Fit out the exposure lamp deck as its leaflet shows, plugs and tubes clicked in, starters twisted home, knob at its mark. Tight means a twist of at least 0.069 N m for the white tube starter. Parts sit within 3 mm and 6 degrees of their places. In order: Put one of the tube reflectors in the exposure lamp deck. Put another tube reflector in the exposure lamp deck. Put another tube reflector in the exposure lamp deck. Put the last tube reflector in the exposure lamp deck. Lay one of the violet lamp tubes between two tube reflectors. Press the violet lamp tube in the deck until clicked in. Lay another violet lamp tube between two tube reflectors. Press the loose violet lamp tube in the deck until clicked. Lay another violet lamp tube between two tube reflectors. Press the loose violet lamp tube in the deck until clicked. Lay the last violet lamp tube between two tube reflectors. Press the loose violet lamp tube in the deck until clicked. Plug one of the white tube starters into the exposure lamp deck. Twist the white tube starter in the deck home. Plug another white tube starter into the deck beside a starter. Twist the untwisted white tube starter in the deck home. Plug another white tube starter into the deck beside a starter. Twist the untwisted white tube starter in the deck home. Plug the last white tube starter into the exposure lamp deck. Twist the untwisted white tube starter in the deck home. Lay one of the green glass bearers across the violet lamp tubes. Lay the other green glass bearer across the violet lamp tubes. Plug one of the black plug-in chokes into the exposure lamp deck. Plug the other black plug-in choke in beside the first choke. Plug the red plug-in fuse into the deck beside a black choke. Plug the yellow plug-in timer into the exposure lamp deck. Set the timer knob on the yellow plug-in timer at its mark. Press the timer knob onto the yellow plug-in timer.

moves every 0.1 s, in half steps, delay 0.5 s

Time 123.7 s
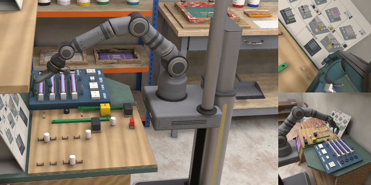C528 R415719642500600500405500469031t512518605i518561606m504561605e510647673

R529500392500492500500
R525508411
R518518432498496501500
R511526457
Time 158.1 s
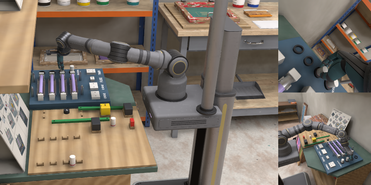C528 R416729742499600501475499597011t505527603i518548604m504555605e492677674

R510486503t488490502i500503501m501502500
R511462499t489491501i500503500m501502499
R517450472499494498500t490493500i500503500m500503499e514474473
R522456427498482499500t492497499i500502500m500503500e533464433
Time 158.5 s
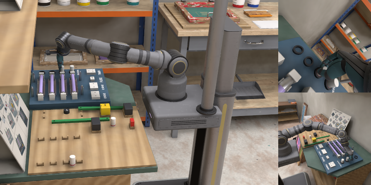C528 R416729742499600501476499597002t520535602i518547604m503554605e491677674

R528474379498470499500t498492500i500508500m500507500
R534490347500462500500t503494501i500508501m500504501
R538496334501456498500t505495501i500507500m500501500
R539500328501450498500t505498500
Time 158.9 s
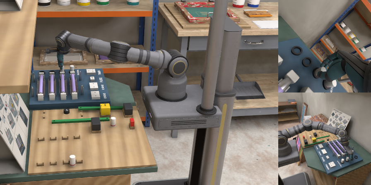C528 R417726742499600501477499597016t510525604i518552605m504556605e491677674

R540502326499446498500t503499500i500502500m499499500e601458415
R539502324499444498500
R539500324499440498500
R539500324501438498500
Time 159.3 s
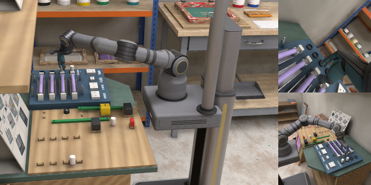C528 R422722720499600500459499591029t509518604i518559605m504562605e502668656

R538500326500436500500
R538500326500436500500
R538500326498434499500
R538500326499432498500e565468501
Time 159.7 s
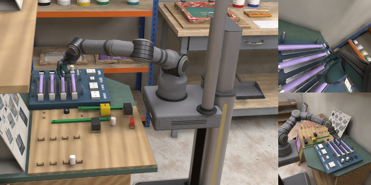C528 R427722695499600500436499577031t512517604i518561605m503561605e515663646

R538500326499432498500
R538500326498432499500
R538498326498434499500
R538498326498434499500
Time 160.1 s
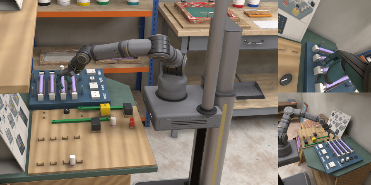C528 R434722663499600501411499546031t512517604i518561605m503561605e534654640

R538498326500436500500
R538500326500436500500e499506496
R537500327498440499500e491518487
R537498329498442499500
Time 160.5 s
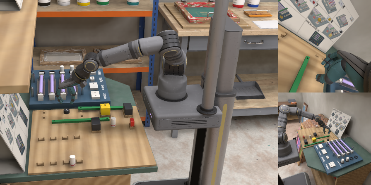C528 R440722638500600500401500514031t512517604i518561605m503561605e540651641

R536500338498448499500
R533498349498454499500
R530500365498462499500
R525500382498468499500
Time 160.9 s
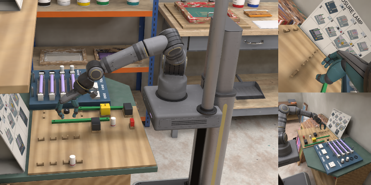C528 R446722610500600501402500478031t512517604i518561605m503561605e542650641

R521500396498474499500
R518500405498478499500
R515506423498482499500
R512514447
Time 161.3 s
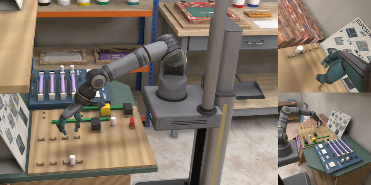C528 R453722580500600501414500449031t512517604i518561605m503561605e538657637

R506518473498492499500
hold
hold
R500502500500500500500
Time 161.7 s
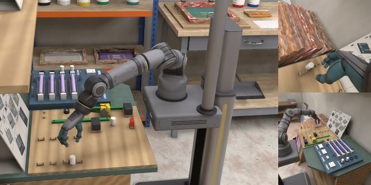C528 R456722566500600501421500439031t512517604i518561605m503561605e534663635

hold
hold
R499498502
hold
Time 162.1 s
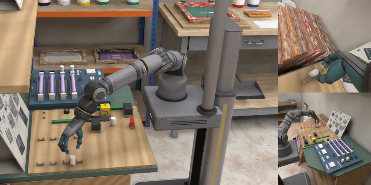C528 R457724560500600500424500435031t512517604i518561605m503561605e531668633

hold
hold
hold
R499498504
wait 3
